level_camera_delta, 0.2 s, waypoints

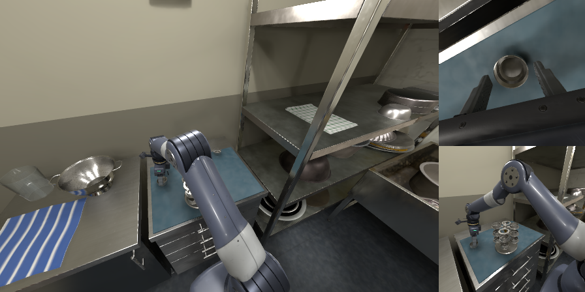R -309 615 519, -16 99 -4, -21 1 98, 66. Base. Camera 671, 0 61 79, 100 0 0

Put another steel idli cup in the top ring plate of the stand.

R500517499500500499500 B500500500
